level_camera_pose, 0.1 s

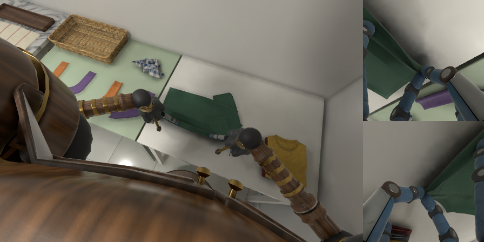R 273 864 254, 9 97 22, 36 -23 90, 0, tips 0 -12 175, 123 0 175, 0 7 173, -116 0 177. L -135 861 420, 9 97 22, -36 24 -90, 0, tips 0 9 180, 116 0 177, 0 -10 179, -115 0 177. Base. Camera 915, 0 91 41, 100 0 0
R568716314509597522536477590000t500500500i500500500m500500500r500500500 L466715355509597522464524410000t500500500i500500500m500500500r500500500 B500500500

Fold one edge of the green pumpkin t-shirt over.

R567718311508598520536479591000t500516490i507500495m500479486 L465717352508598520464522409000t500473482m500535474r499500500
